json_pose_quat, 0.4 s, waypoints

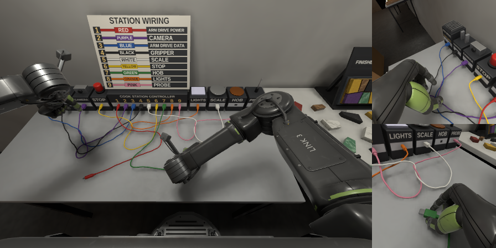R 401 -9 835, 36 23 -90, 56 -83 1, 5, tips 15 33 124, 15 61 126, 7 44 65, -9 41 57, -21 40 52. L 476 415 1029, 35 -4 -94, -7 -100 2, 15, tips 14 -25 124, 15 -68 126, 6 -43 74, -10 -40 66, -21 -40 59. Base. Head 0 51. Camera 99 3 1413, 62 0 -78, 0 -100 0
{"right": {"position": [0.401, -0.009, 0.835], "rotation": [0.057, -0.933, -0.287, -0.211], "gripper": 0.005, "thumb": [0.015, 0.033, 0.124], "index": [0.015, 0.061, 0.126], "middle": [0.007, 0.044, 0.065], "ring": [-0.009, 0.041, 0.057], "little": [-0.021, 0.040, 0.052]}, "left": {"position": [0.476, 0.415, 1.029], "rotation": [0.016, 0.983, -0.035, 0.178], "gripper": 0.015, "thumb": [0.014, -0.025, 0.124], "index": [0.015, -0.068, 0.126], "middle": [0.006, -0.043, 0.074], "ring": [-0.010, -0.040, 0.066], "little": [-0.021, -0.040, 0.059]}, "base": [0.000, 0.000, 0.000], "head": [0.002, 0.897]}

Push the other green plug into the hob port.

{"right": {"position": [0.401, -0.009, 0.840], "gripper": 0.000, "thumb": [0.016, 0.043, 0.121], "index": [0.017, 0.051, 0.123], "middle": [0.007, 0.045, 0.063], "ring": [-0.011, 0.043, 0.055], "little": [-0.021, 0.042, 0.050]}, "left": {"gripper": 0.016}}
